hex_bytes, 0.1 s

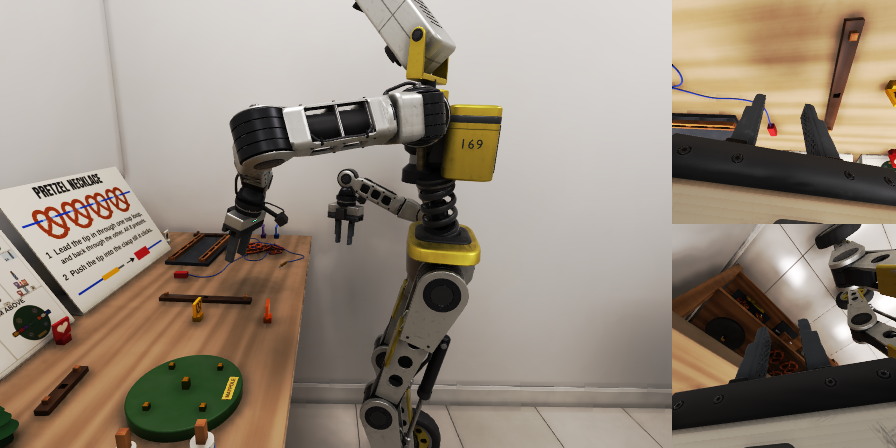R 40 391 1184, -3 100 -6, 88 0 -47, 33. L -239 333 871, -30 95 12, -32 2 -95, 42. Base. Camera 1208, 1 27 96, 100 -4 0

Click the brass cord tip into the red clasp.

72A76F7D08007C57EAB3A70C7A688479779A71D9F5800800800
